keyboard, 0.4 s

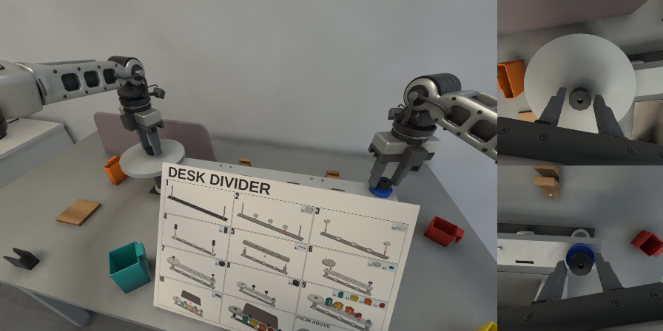R 323 338 375, 0 100 0, 100 0 6, 44. L -280 338 514, 0 100 0, 83 0 -56, 44. Base. Head 14 38. Camera 1251, 0 62 79, 100 0 0

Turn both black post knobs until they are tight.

R> q46 L> s1 q46
